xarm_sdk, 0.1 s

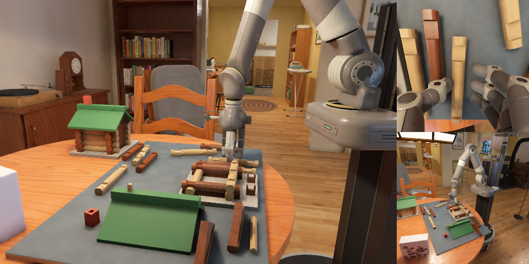R 389 -142 47, 0 -1 -100, -28 -96 1, 30, tips 0 -28 176, 30 25 178, 0 25 178, -30 25 178. Base. Camera 566 832 404, -6 -96 -27, -100 5 2
arm.set_servo_cartesian([389.1, -141.6, 47.3, 179.6, 0.1, -16.0])
arm.set_gripper_position(168)
arm.move_thumb(0.0, -28.3, 176.2)
arm.move_index(30.3, 25.1, 177.7)
arm.move_middle(0.0, 25.0, 177.8)
arm.move_ring(-30.3, 25.4, 178.2)
base.move(0.0, 0.0, 0.0)

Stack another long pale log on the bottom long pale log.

arm.set_servo_cartesian([387.8, -144.4, 44.3, 179.6, -0.1, -16.0])
arm.set_gripper_position(167)
arm.move_thumb(0.0, -27.8, 175.7)
arm.move_index(30.3, 25.1, 177.6)
arm.move_middle(0.0, 24.9, 177.7)
arm.move_ring(-30.3, 25.3, 178.3)
